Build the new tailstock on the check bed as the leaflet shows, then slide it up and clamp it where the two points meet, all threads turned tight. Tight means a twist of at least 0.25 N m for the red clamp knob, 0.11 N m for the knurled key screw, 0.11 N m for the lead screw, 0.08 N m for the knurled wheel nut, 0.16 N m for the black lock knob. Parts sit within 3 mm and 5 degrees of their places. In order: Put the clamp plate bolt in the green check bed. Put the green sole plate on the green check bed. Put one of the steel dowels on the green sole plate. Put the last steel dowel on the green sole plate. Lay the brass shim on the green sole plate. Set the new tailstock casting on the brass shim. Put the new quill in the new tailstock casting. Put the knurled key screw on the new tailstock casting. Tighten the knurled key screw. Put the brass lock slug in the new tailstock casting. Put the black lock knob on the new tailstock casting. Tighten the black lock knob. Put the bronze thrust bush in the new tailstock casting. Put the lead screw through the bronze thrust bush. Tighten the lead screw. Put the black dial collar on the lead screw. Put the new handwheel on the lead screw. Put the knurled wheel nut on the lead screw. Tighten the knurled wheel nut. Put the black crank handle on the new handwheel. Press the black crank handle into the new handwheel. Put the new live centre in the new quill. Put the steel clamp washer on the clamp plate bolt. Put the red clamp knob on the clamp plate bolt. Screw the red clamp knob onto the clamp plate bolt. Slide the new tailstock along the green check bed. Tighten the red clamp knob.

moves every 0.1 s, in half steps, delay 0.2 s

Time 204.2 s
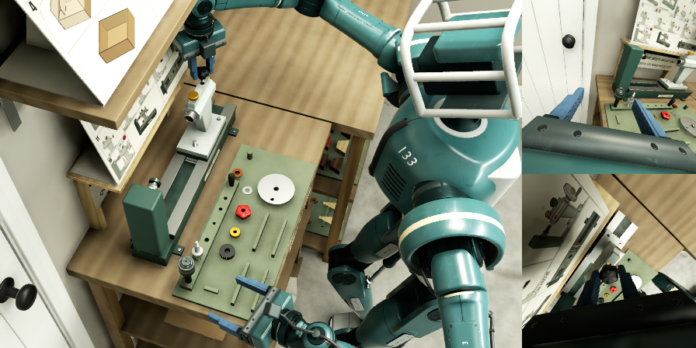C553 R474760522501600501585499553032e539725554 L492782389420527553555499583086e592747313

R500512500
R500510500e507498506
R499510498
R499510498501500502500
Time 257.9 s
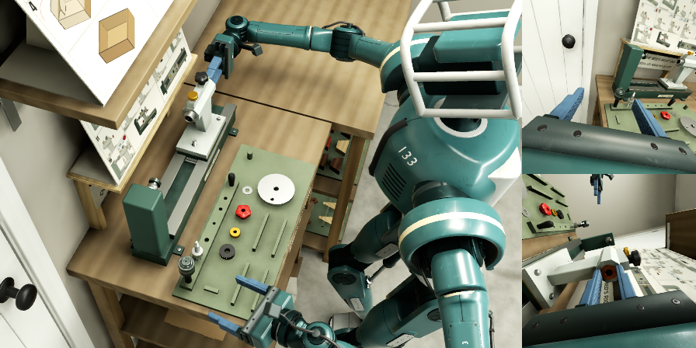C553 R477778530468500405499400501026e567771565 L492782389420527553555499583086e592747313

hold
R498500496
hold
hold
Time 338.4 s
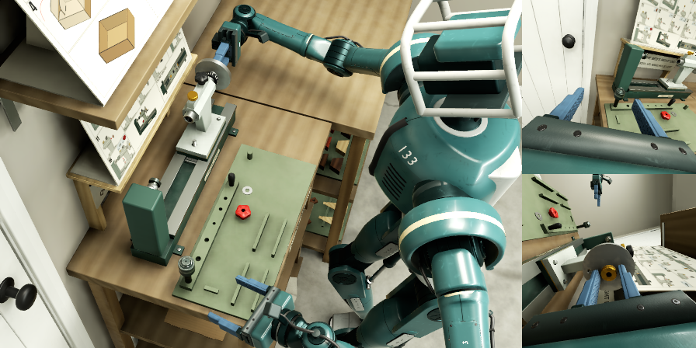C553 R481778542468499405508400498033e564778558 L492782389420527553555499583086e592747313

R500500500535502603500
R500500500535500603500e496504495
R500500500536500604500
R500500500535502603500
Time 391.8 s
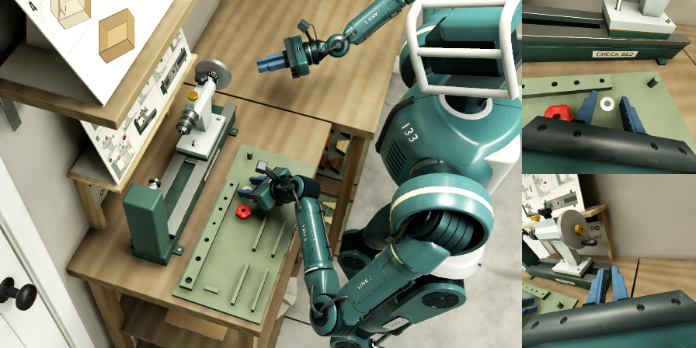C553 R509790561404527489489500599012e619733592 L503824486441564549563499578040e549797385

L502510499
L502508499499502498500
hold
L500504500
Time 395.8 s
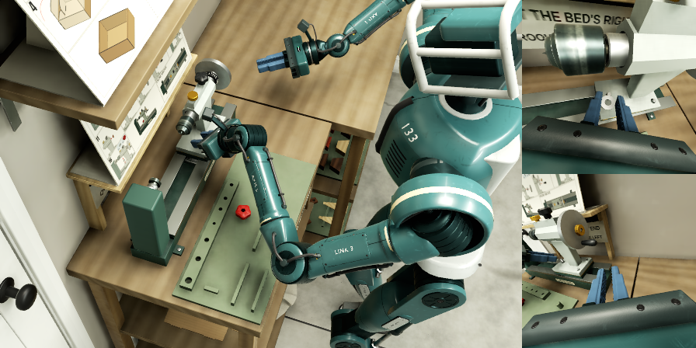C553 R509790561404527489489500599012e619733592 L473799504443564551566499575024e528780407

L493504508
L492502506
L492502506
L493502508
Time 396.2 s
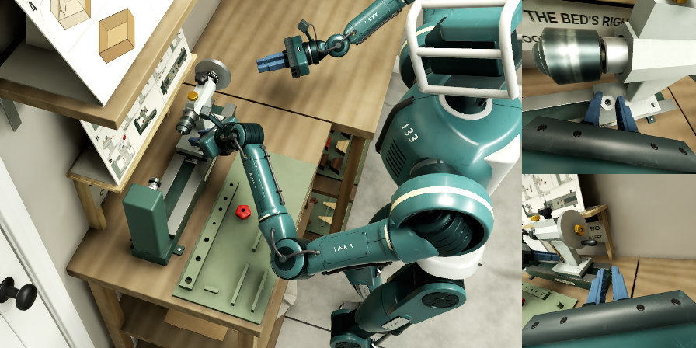C553 R509790561404527489489500599012e619733592 L471799506443564551566499575024e528780409

L495506504501500502500
L498510501
L498512501
L498512501
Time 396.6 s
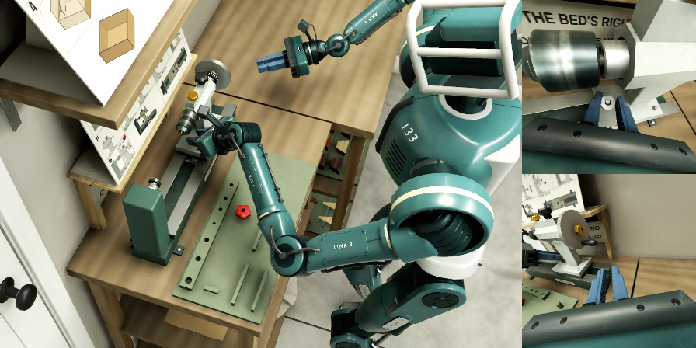C553 R509790561404527489489500599012e619733592 L469800507442563551566500575024e528779410

L502500499
hold
L502494499
hold
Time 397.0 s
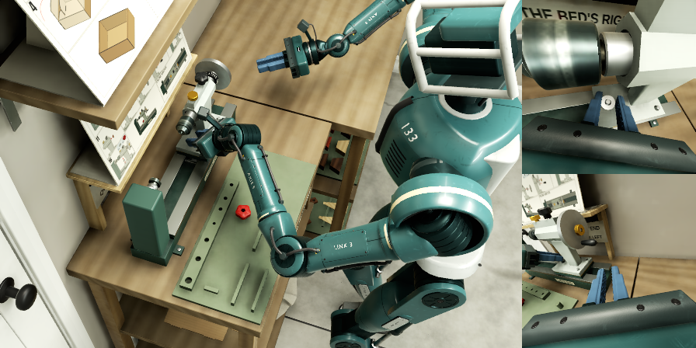C553 R509790561404527489489500599012e619733592 L469801507442563551566500575024e528780410

hold
hold
L500502500
L500506500
L498512501
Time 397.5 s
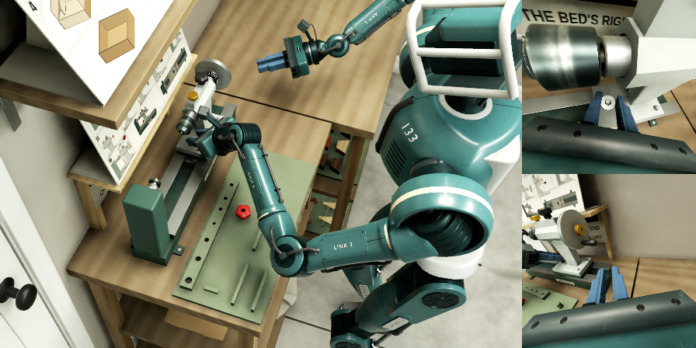C553 R509790561404527489489500599012e619733592 L469801507442563551566500575024e528779410

L498514501499500498500
L501514502
L501510502
L498512501
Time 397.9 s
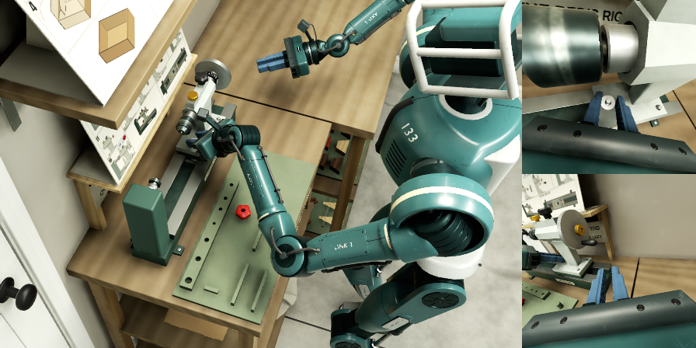C553 R509790561404527489489500599012e619733592 L469803508442564551566499575024e528780410

L498512501
hold
L500502500
hold
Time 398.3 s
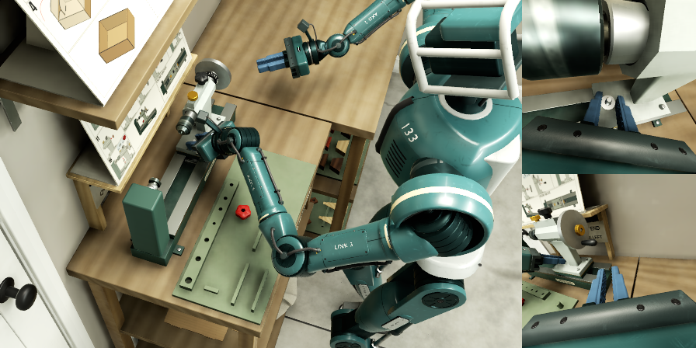C553 R509790561404527489489500599012e619733592 L469805508442564551566499575024e529780411

hold
L500502500500500500511
hold
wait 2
L503500497
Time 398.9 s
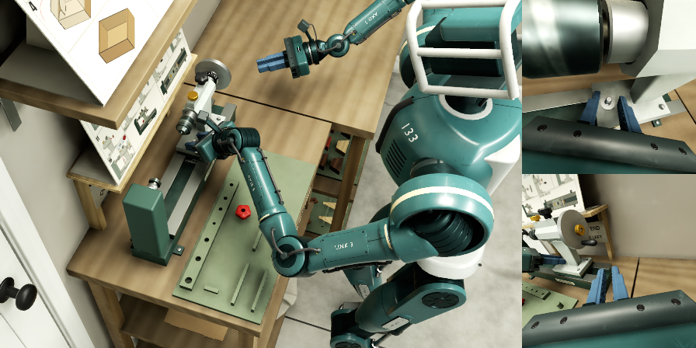C553 R509790561404527489489500599012e619733592 L469805508442563551566499575035e529780411

L512494488
L522488481
L529482476
L538486463501498502522
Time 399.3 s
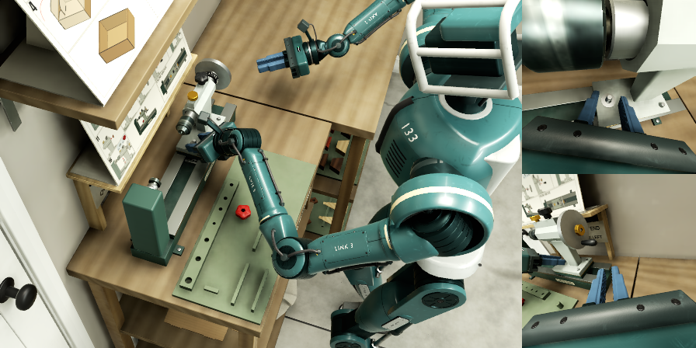C553 R509790561404527489489500599012e619733592 L470805507442564551566499575035e529781409

L553496443505490506500
L564510428506486508500e548546430
L564522423506486508500
L562530422507486510500
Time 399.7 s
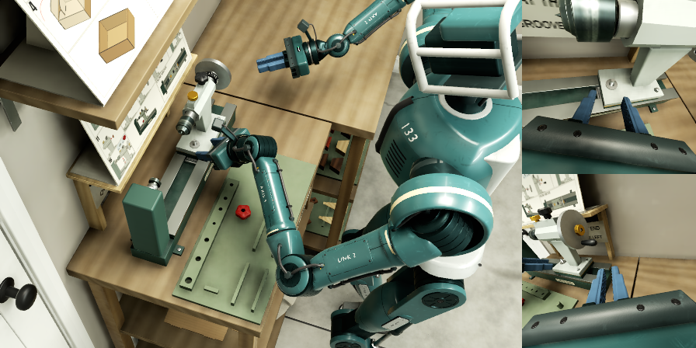C553 R509790561404527489488500599012e619733592 L479802498439562550564499577050e532785399

L562536422506488508500
L562538422506488508500
L560538423506488508500
L555532432505490506500
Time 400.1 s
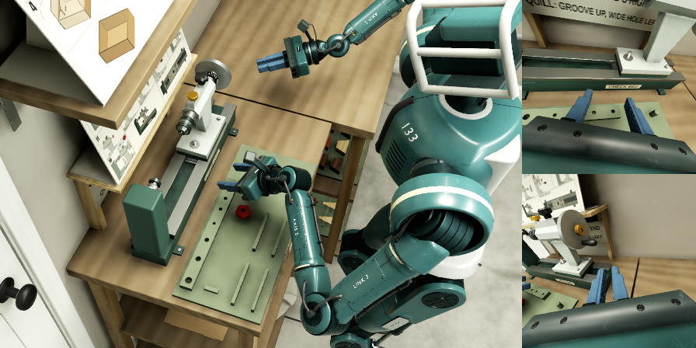C553 R509790561404527489488500599012e619734592 L494808481431555547556499583057e545794382

L544526447502494504500
L527518468
L511510486
hold
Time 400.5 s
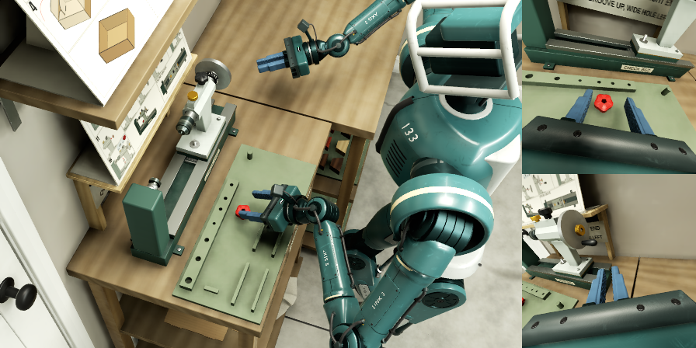C553 R509790561404527489488500599012e619734592 L505815466425551543550498587057e559796368

L500500500
hold
L498502501
L495506502
L489510505
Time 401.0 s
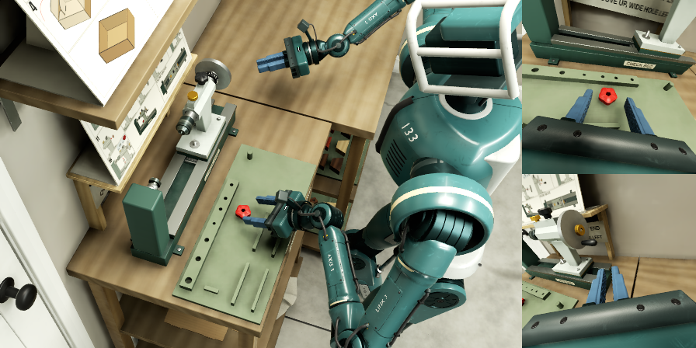C553 R509790561404527489489500599012e619734592 L507816464425551543549499587057e560795366

L487514506
L486516508
L486518508501498502500
L485518507
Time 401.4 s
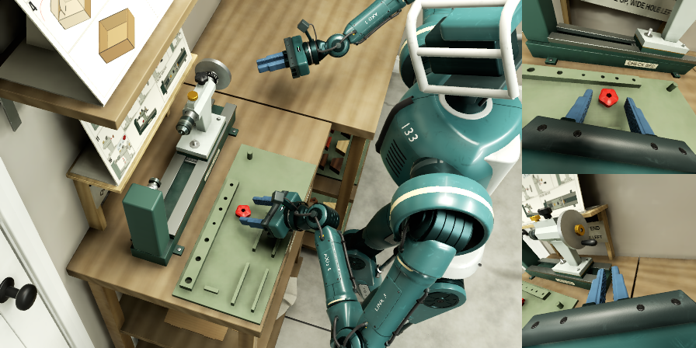C553 R509790561404527489489500599012e619733592 L505819465425551543549499587057e560796367

L485518507
L487514506
L492510506
L493508503
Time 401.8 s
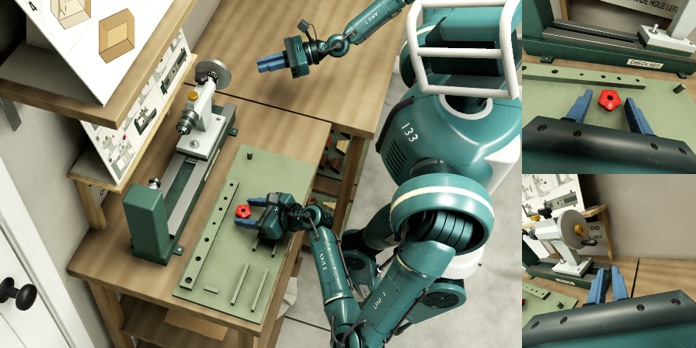C553 R509790561404527489489500599012e619733592 L501823467425550543549499587057e560797369

hold
hold
L500498500500500500460
L500500500500500500460
L500500500500500500460
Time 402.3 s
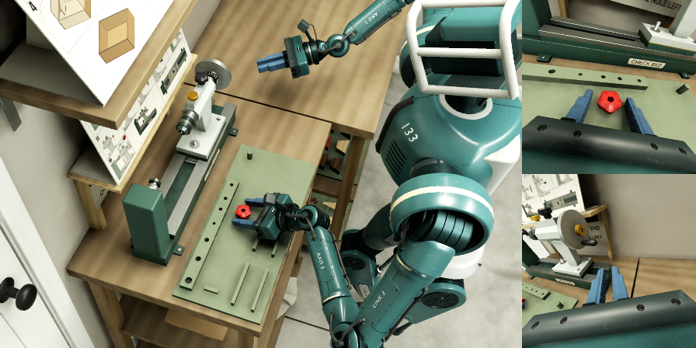C553 R509790561404527489489500599012e619733592 L500824467425550543549499587057e559797371

L500500500500500500460
L500500500500500500461
hold
hold
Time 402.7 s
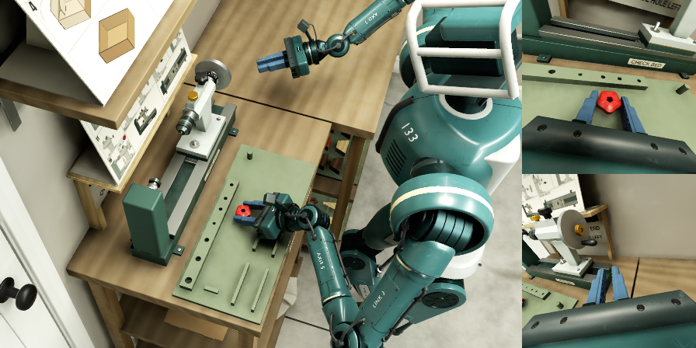C553 R509790561404527489489500599012e619733592 L500824467425550543549499587038e559797370

hold
L500490500
L501476502
L496462506500502500500e488498503
L489452514500506500500e478494510
L474448536500510500500
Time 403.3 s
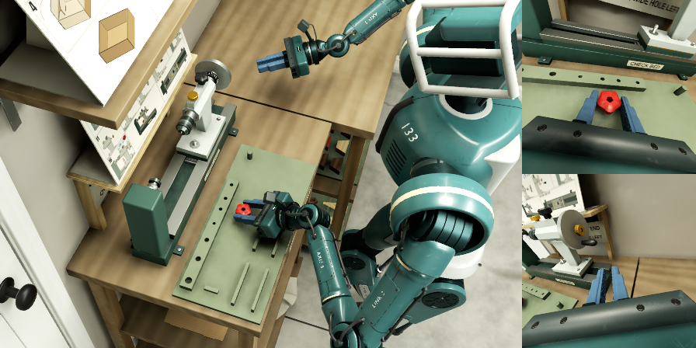C553 R509790561404527489489500599012e619733592 L500822467425550543549499587038e558797370

L457448556500512500500
L451454566499512498500
L450460569500512500500
L449466571500512500500
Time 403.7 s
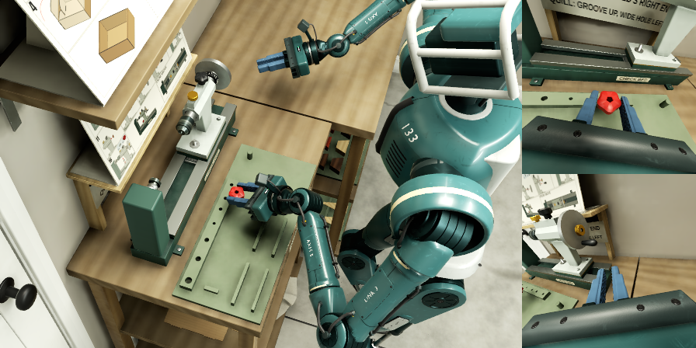C553 R509790561404527489489500599012e619733592 L495811475428550548554499584038e550794376

L449468573500512500500
L449470573500510500500
L450474570500510500500
L460478557
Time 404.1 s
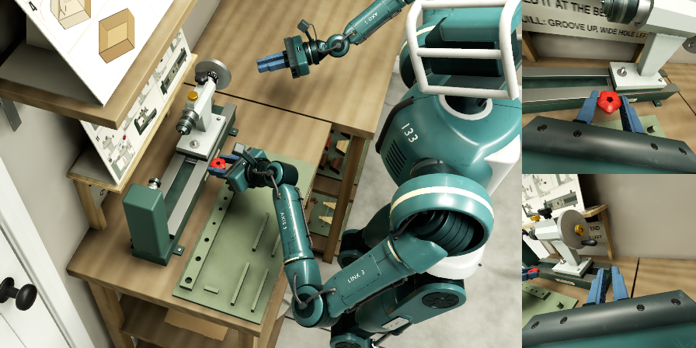C553 R509790561404527489489500599012e619733592 L483803491432550554562499579038e538789389

L472486541500504500500
L485494520
hold
L500500500
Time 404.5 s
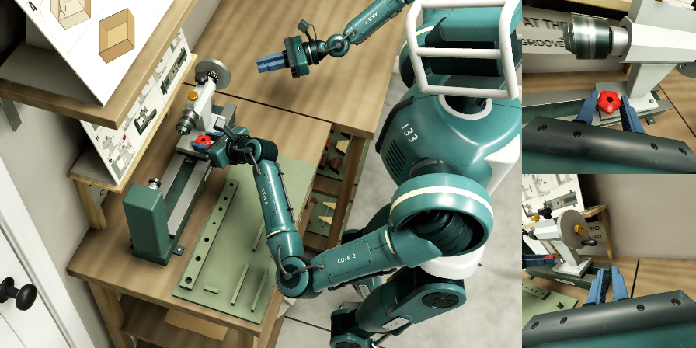C553 R509790561404527489489500599012e619733592 L474798504435550557566499575038e530783401

hold
hold
L496502502
L494502505
L493500508
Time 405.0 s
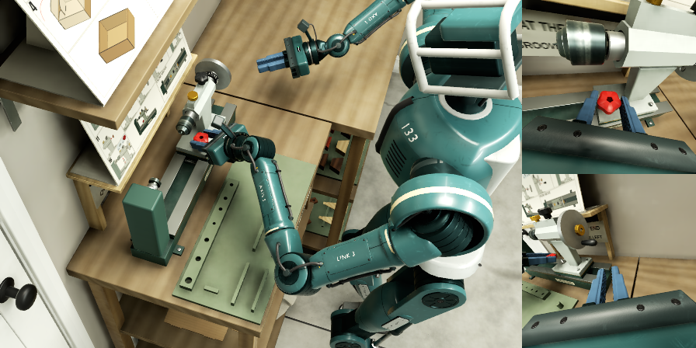C553 R509790561404527489489500599012e619733592 L473798504435550557566499575038e530783402

L493500508
L492502506
L492502506
L493502508
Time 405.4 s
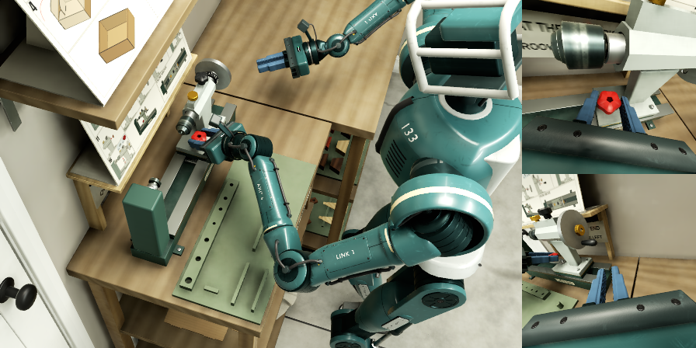C553 R509790561404527489489500599012e619733592 L472798506435550557566499575038e530782403

L493504508
L494506505
L495508504
L497510503
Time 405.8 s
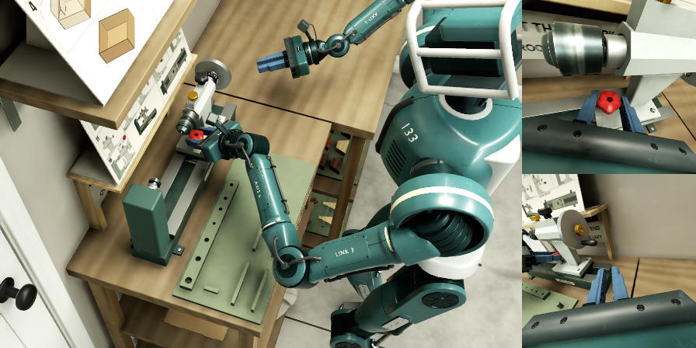C553 R509790561404527489489500599012e619733592 L470799507435550557566499575038e529782405

L498512501
L500500500500500500500
L501500497499500498500
hold
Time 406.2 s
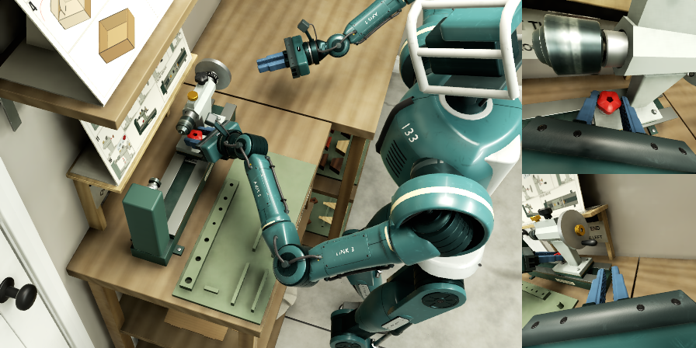C553 R509790561404527489489500599012e619733592 L469800508435549557566499575038e529782406

hold
hold
hold
hold
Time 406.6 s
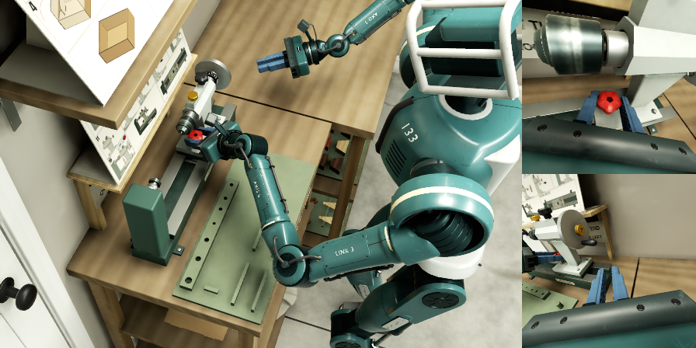C553 R509790561404527489489500599012e619733592 L469799508435550557566499575038e529782406

L498504501
L498510501499500498500
L498514501
L500500500500500500500
L500502500
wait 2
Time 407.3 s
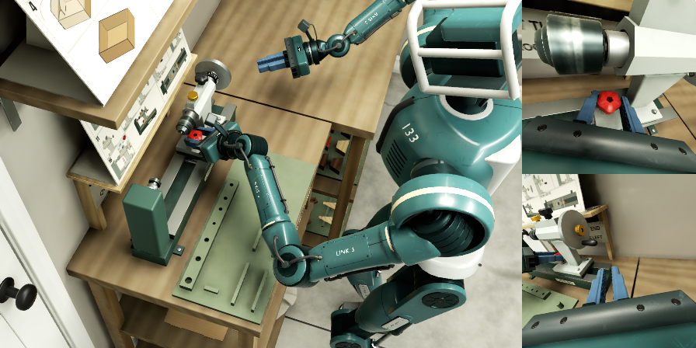C553 R509790561404527489489500599012e619733592 L469799508435550558566499575038e529782406

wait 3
L500506500499500498500
L500510500
L498516501497500497500
L498520501
L500502500500500500500
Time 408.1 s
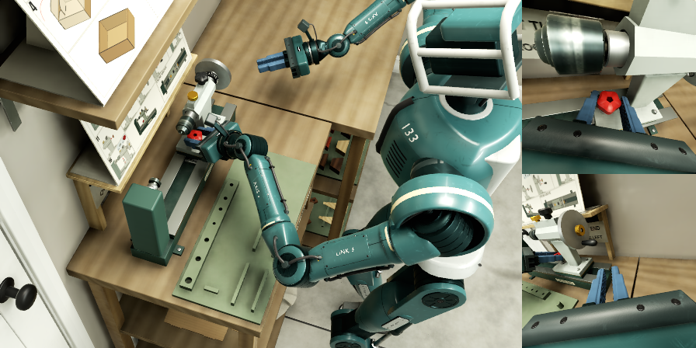C553 R509790561404527489488500599012e619733592 L469800508435549558566499575038e529782406

hold
L500502500499500498500
hold
hold
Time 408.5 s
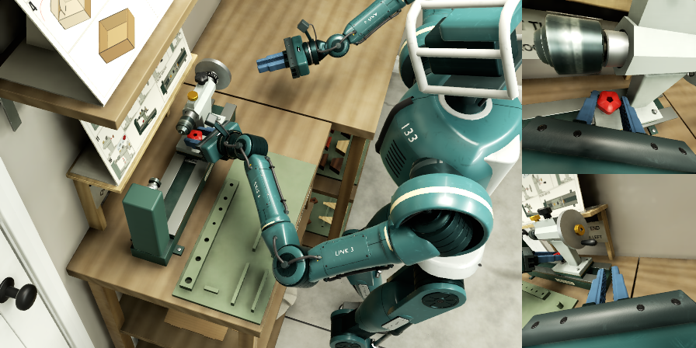C553 R509790561404527489489500599012e619733592 L469800508435549558566499575038e529782405

hold
L498498501498500496500
L496494502
hold
L498496501
